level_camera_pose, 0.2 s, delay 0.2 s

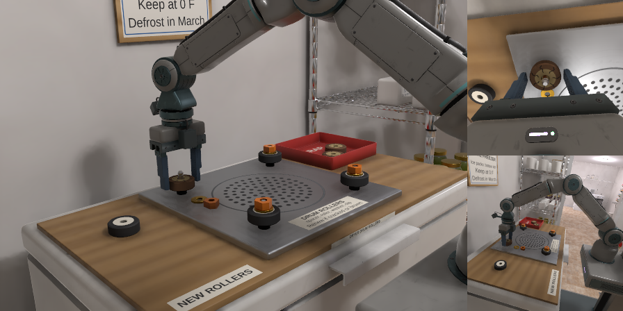R -124 323 962, -1 100 0, 75 0 66, 69. Camera 381, -1 27 96, 100 4 0
R469581491499600500575500566069

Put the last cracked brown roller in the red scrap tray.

R469579491499600500575500566047
